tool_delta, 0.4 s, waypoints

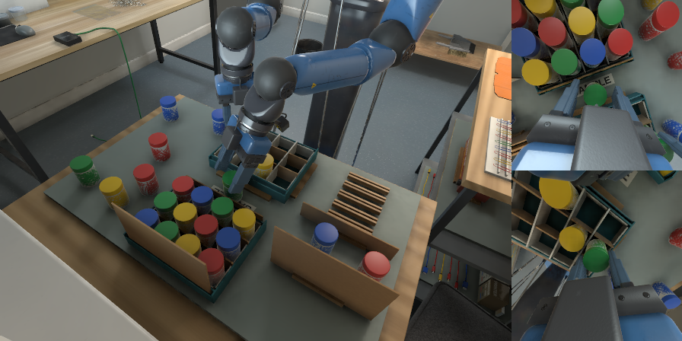R -27 449 579, 2 100 -8, -97 0 -22, 43. L -41 461 417, -37 91 -20, -47 0 88, 63. Base. Camera 546, 3 73 69, 100 -4 0

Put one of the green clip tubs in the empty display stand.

R498500524499500500515 L495500511500500500478 B500500500
